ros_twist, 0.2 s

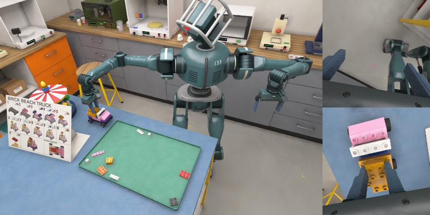R 209 -653 94, 1 1 -100, 94 -34 1, 30. L 249 328 147, 0 1 -100, 0 -100 -1, 110. Base. Camera 1116 -137 906, -75 -9 -66, -8 100 -5

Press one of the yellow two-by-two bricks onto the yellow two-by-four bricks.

right_twist: {linear: {x: -0.001, y: 0.000, z: -0.019}, angular: {x: 0.00, y: 0.00, z: 0.00}}
right_gripper: {position: 0.020}
left_twist: {linear: {x: 0.000, y: 0.000, z: 0.000}, angular: {x: 0.00, y: 0.00, z: 0.00}}
left_gripper: {position: 0.110}
cmd_vel: {linear: {x: 0.000, y: 0.000}, angular: {z: 0.00}}
